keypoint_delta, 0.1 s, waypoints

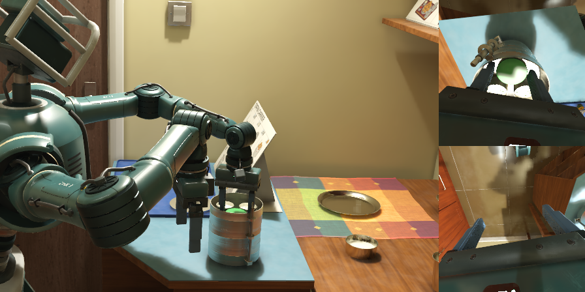R -35 522 1074, 0 100 1, -26 -1 97, 110. L 75 654 1474, 0 100 -1, -97 0 24, 62. Base. Camera 797, 1 31 95, 100 -5 0

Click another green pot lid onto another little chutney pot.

R500500501500499498500501498 L500490499500500502500500502 B500500500
